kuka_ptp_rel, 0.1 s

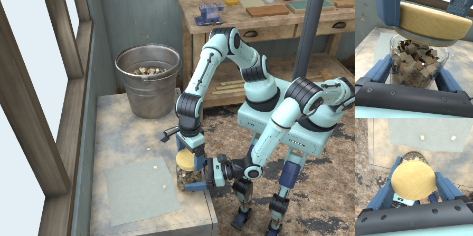R joints -18 36 -12 71 -15 70 -148, 475 -149 947, 0 0 -100, -34 -94 0, 88. L joints -27 58 -16 102 138 57 9, 479 -151 853, 56 -80 -21, -82 -57 2, 90. Torso joints 302. Camera 1086 274 1748, -61 -47 -64, -59 81 -3

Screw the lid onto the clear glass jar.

R: PTP_REL {A1 0.12, A2 0.06, A3 0.00, A4 0.45, A5 -0.03, A6 -0.52, A7 0.04}
R: GRIP(78.3)
L: GRIP(79.9)
